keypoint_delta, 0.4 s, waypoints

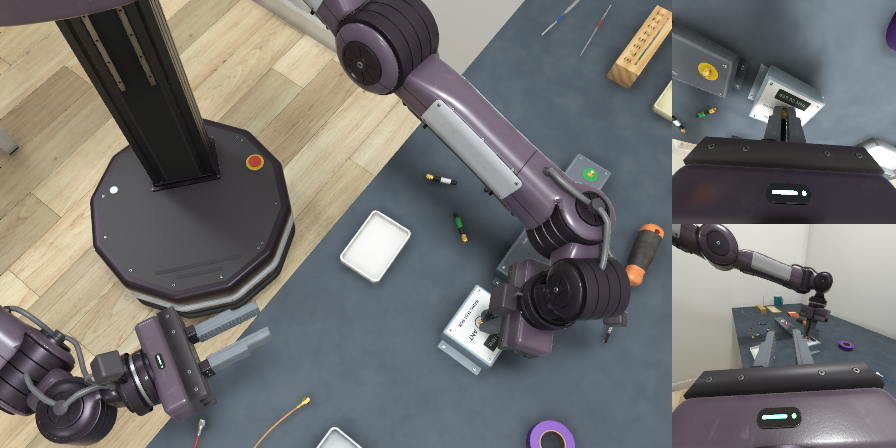R -92 674 165, 89 0 46, 46 -12 -88, 24. L 215 817 205, -26 96 7, -24 0 -97, 8. Camera 869, 0 92 40, 100 0 0

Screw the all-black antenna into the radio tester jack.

R500500500 L493500485493499522525499528
